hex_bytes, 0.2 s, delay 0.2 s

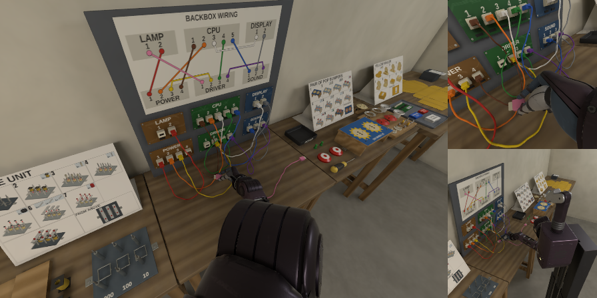R -17 615 490, -77 58 26, 38 9 92, 4, tips 1 27 105, 14 49 107, 5 38 53, -8 36 47, -19 35 43. Base. Head -65 43. Camera 1578, 0 68 73, 100 0 0

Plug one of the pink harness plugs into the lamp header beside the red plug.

79870583C9347AE6A9FFF800800800800800800800800800800800800800800800800800800800800
